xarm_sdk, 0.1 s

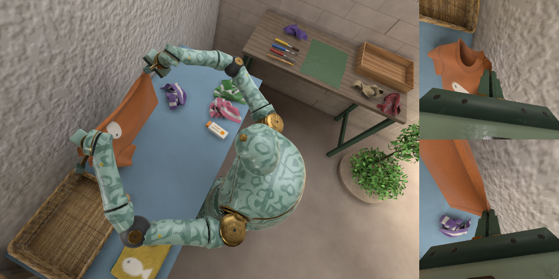R 707 -217 399, 67 0 -74, 74 0 67, 3. L 706 216 403, 68 -1 -74, 74 1 68, 3. Base. Camera 222 329 1148, 9 -43 -90, -90 -42 12
right.set_servo_cartesian([706.5, -217.4, 398.6, 137.6, 0.1, 89.8])
right.set_gripper_position(26)
left.set_servo_cartesian([706.2, 216.4, 402.5, 137.5, 0.5, 90.0])
left.set_gripper_position(25)
base.move(0.0, 0.0, 0.0)

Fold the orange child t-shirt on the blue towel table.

right.set_servo_cartesian([730.2, -217.4, 399.5, 135.4, 0.1, 89.8])
right.set_gripper_position(4)
left.set_servo_cartesian([730.0, 216.4, 402.4, 135.3, 0.5, 90.0])
left.set_gripper_position(0)
base.move(-0.1, 0.1, 0.0)
